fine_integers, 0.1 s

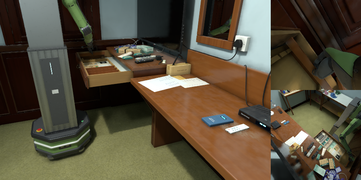R 470 -426 762, 24 -36 -90, 97 5 24, 0, tips 15 40 124, 23 54 125, 7 53 125, -10 42 56. Base. Camera -1680 -42 1226, 85 -36 -39, -39 -92 0
47012,-42633,76240,19048,19177,-1202,0,1530,3959,12355,2344,5406,12499,722,5330,12479,-990,4246,5558,0,0,0

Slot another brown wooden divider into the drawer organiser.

47225,-42638,81033,18972,19084,-1176,0,1699,5472,11766,2212,4719,12194,601,4545,12074,-988,4249,5550,7,0,-1
